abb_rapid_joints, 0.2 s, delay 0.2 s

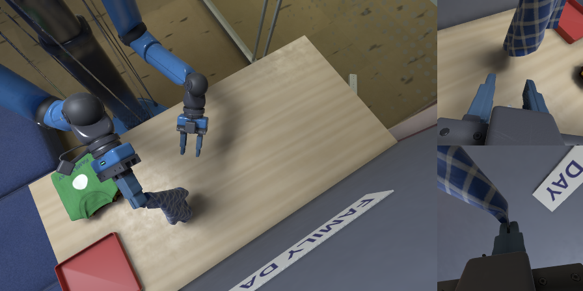R joints -36 15 121 -36 -76 -113, 593 -3 449, 93 -3 -37, 27 74 62, 2. L joints 13 -13 114 44 -70 -58, 482 162 198, 61 -53 -59, -66 -76 0, 42. Torso joints 801. Base. Camera 721 128 993, -25 15 -96, 54 84 0
T_ROB_R: MoveAbsJ [-35.7,15.5,121.3,-35.9,-76.4,-112.6], vmax, fine, tool0;
T_ROB_R: g_MoveTo 2.0;
T_ROB_L: MoveAbsJ [13.4,-12.8,114.3,44.1,-70.0,-58.0], vmax, fine, tool0;
T_ROB_L: g_MoveTo 41.5;
Set_torso [800.8];
Set_base [0.0,0.0,0.0];

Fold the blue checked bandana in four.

T_ROB_R: MoveAbsJ [-38.5,19.2,115.3,-47.3,-81.1,-103.9], vmax, fine, tool0;
T_ROB_R: g_MoveTo 0.0;
T_ROB_L: MoveAbsJ [4.4,-15.9,115.0,39.9,-57.6,-49.5], vmax, fine, tool0;
T_ROB_L: g_MoveTo 38.5;
Set_base [-0.1,-0.1,0.0];
